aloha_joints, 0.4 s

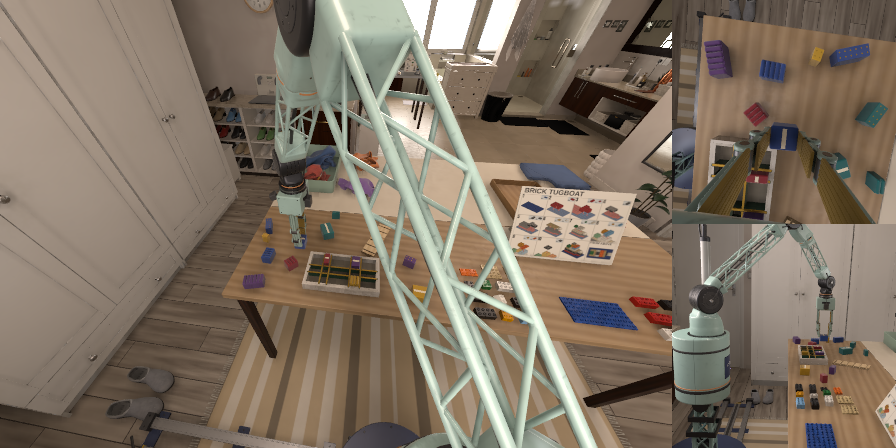R joints -34 45 99 0 35 -55, 698 455 113, 1 1 -100, 100 -2 1, 52. Torso joints 147. Base. Camera 62 221 783, 73 10 -67, 13 -99 0
[-0.597, 0.782, 1.730, 0.004, 0.615, -0.960, 0.29, 0.147, 0.000, 0.000, 0.000]

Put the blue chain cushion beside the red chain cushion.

[-0.557, 0.714, 1.891, 0.001, 0.535, -1.015, 0.24, 0.147, 0.000, 0.000, 0.000]
